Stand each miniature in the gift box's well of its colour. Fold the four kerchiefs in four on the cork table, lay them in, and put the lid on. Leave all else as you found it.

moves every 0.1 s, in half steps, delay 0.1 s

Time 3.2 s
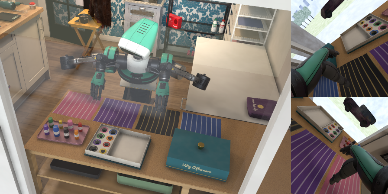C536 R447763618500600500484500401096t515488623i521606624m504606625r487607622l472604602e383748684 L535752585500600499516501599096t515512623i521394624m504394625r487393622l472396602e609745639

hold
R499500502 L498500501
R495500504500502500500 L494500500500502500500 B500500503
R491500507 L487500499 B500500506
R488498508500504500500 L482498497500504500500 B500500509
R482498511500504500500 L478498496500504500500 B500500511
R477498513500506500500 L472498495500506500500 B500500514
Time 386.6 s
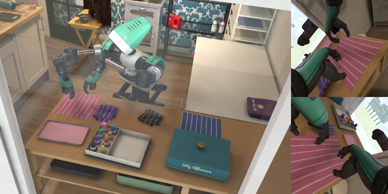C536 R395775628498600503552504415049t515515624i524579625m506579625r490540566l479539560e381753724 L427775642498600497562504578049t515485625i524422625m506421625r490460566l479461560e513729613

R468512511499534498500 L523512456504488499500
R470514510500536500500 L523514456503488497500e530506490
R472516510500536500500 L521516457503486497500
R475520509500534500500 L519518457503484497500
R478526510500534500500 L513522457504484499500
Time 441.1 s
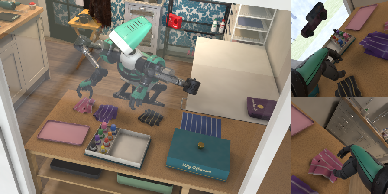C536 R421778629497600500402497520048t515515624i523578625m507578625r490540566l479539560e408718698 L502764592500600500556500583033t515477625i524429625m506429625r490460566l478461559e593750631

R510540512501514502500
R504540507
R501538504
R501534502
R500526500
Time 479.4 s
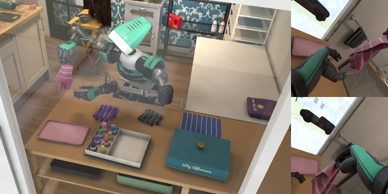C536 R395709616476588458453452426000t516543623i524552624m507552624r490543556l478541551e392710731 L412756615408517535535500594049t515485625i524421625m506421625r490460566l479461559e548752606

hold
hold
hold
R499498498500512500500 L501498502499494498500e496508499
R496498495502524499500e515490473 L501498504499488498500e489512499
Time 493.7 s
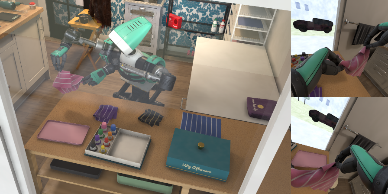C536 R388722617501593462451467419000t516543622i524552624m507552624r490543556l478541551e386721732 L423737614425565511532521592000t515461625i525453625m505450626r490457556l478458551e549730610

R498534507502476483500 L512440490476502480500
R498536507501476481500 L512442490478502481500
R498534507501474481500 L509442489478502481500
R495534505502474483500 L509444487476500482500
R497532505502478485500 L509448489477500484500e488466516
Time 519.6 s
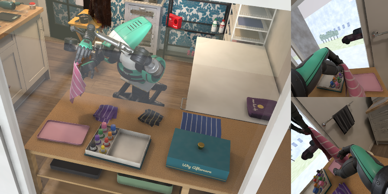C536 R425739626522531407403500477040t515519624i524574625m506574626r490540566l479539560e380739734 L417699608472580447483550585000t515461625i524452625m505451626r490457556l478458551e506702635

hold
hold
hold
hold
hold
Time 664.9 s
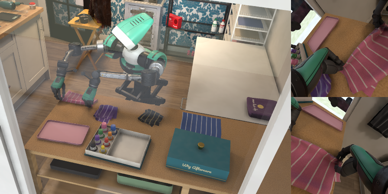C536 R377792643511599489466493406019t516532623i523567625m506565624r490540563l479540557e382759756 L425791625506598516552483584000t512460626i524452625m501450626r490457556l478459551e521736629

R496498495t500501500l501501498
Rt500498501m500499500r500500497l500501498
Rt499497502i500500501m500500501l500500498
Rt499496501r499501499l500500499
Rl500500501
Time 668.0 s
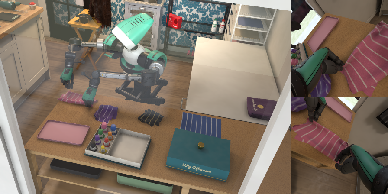C536 R389787667510599512470515406004t515537624i523556625m506556625r490540566l479539560e381754768 L425790625506598516552483584000t512460626i524452625m501450626r490457556l478459551e521736629

R502524508t500504499i500498500m500498500r500500499l501500500
R501512502t501507498i499497499m500497499r500500497l500501498
R500504500t500499500i500499500m501500500r500500501l500500501
Rt499496502i500502501m500502501r500500502l500500501
Rt499496502m500502501r500500502
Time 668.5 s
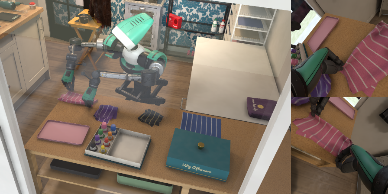C536 R390792669509599513471515406000t516543623i523553625m506553624r490540564l479539558e381755770 L425791625506598516552483584000t512460626i524452625m501450626r490457556l478459551e521736629

Rt500498501i500501500
hold
R501502502
R501504502
hold
hold
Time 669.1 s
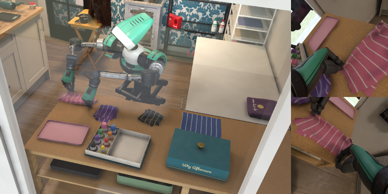C536 R390793669509599513471515406002t515538625i523555625m506555625r490540566l479539559e381756770 L425791625506598516552483584000t512460626i524452625m501450626r490457556l478459551e521736629

hold
R500500500
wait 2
R499500496
R495498491
R493498490
R491498490
R491500490
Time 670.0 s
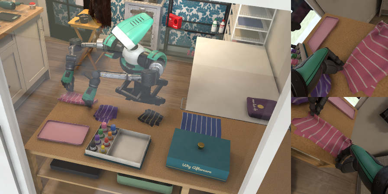C536 R389793668510599513471515406002t515538625i523555625m506555625r490540566l479539559e381756769 L425791625506598516552483584000t512460626i524452625m501450626r490457556l478459551e521736629

R493498490
R493498490
R493498490
R493500490
R491500490500500500500
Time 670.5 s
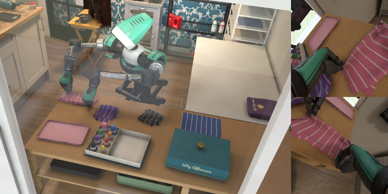C536 R387793665510599513471515406002t515538625i523555625m506555625r490540566l479539559e381756766 L425791625506598516552483584000t512460626i524452625m501450626r490457556l478459551e521736629

R491500490e499492490
R493498490
R496498493
hold
hold
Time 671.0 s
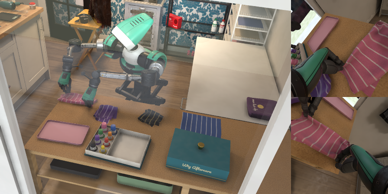C536 R385793663510599513471515406002t515538625i523555625m506555625r490540566l479539559e381755764 L425791625506598516552483584000t512460626i524452625m501450626r490457556l478459551e521737629

hold
R496498495500496500500
R492498488498490501500
R489498482498488501500
R490496480497488503500
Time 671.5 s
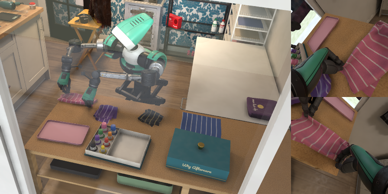C536 R384792661509599513475515404002t515538625i523555625m506555625r490540566l479539559e381755763 L425791625506598516552483584000t512460626i524452625m501450626r490457556l478459551e521736629

R492496477497486503500
R491496474496486501500
R490498472498488501500
R491498467498488501500
R493500467499488502500
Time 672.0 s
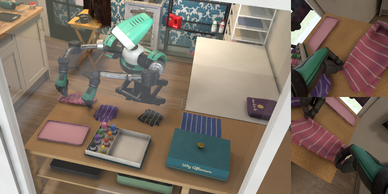C536 R382792655506599512485513402002t515538625i523555625m506555625r490540566l479539559e382756758 L425791625506598516552483584000t512460626i524452625m501450626r490457556l478459551e521736629

R493500467497488503500
R493500467496488501500
R491498469496488501500
R495500481
R498498492
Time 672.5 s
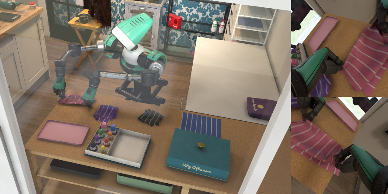C536 R379792647504599510496511401002t515538625i523555625m506555625r490540566l479539559e383757749 L425791625506598516552483584000t512460626i524452625m501450626r490457556l478459551e521736629

hold
hold
hold
hold
R502500506506500500500
R501500512512500499500
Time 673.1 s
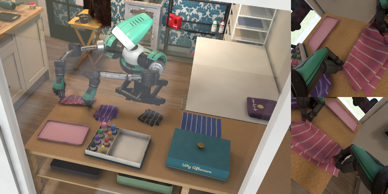C536 R379792646504599510496510401002t515538625i523555625m506555625r490540566l479539559e383757748 L425791625506598516552483584000t512460626i524452625m501450626r490457556l478459551e521736629

R502498514515500500500
R502498514515500500500
R502498516
R502500516
R503500518
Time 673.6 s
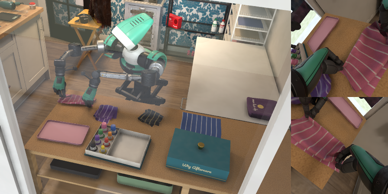C536 R380792650504598520496520402002t515538625i523555625m506555625r490540566l479539559e384755747 L425791625506598516552483584000t512460626i524452625m501450626r490457556l478459551e521736629

R503500518
R502498516
R502498516
R502498516
R502500516
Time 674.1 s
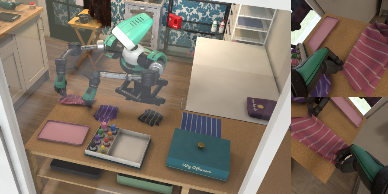C536 R380792654504598520496520402002t515538625i523555625m506555625r490540566l479539559e383756751 L425791625506598516552483584000t512460626i524452625m501450626r490457556l478459551e521736629

R501500512
hold
hold
hold
R500486500t500495500i500506500m500505500e500488500
R500472500t500489500i500511500m500511500
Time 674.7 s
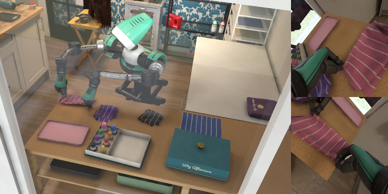C536 R380792656504598520496520402002t515538625i523555625m506556625r490540566l479539559e382756753 L425791625506598516552483584000t512460626i524452625m501450626r490457556l478459551e521736629

R499460490498498501500t500487500i500513500m500513500
R498462478496496499500
R493472460492496500500
R492486450487496499500
R491496444485496500500
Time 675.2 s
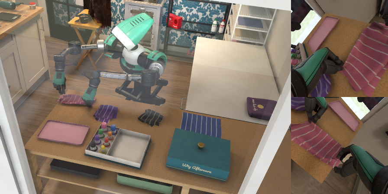C536 R380784650504599517498517401029t515525625i523569625m507569625r490540566l479539559e383753749 L425791625506598516552483584000t512460626i524452625m501450626r490457556l478459551e521736629

R491498444487496499500
R491498444488496501500
R493498446486496502500
R493502452486496502500
R493506460490496501500
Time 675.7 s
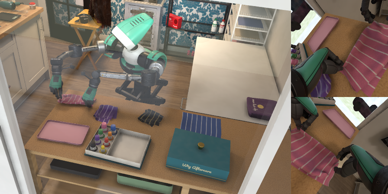C536 R377784636504600506502505400030t515525625i523569625m507569625r490540566l479539559e386754739 L425791625506598516552483584000t512460626i524452625m501450626r490457556l478459551e521736629

R495512474494498500500
R499516490
R502512499
hold
hold
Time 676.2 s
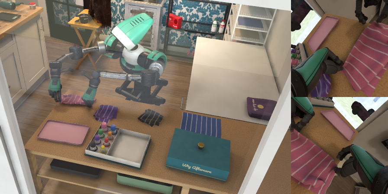C536 R377787632504600502503502400030t515525625i523569625m507569625r490540566l479539559e388756736 L425791625506598516552483584000t512460626i524452625m501450626r490457556l478459551e521736629

hold
L500498500t505478491i497506497m504511494r499500501
Lt504490496i500495501m504502497r500500503l500501501
L500496500t502505498i501489501m502491498r500502508l501502506
L500494500t501509499i501486501m499487499r500502505l500502505
L502488499t501511499i499491498m500488499r500501503l500501503
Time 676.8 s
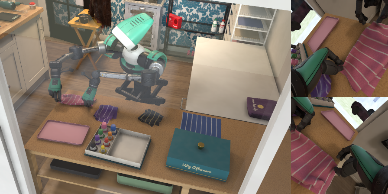C536 R377787632504600502503502400030t515525625i523569625m507569625r490540566l479539559e388756736 L425790625506598516552483584000t514460625i524448626m506447626r490458559l478460553e521736629

L502482501t500507500i499492499m500494500r500500502l500500502
L502474501i500496500m500499500
L502470501r500500502l501500502
L502478501r500500502l501500502
hold
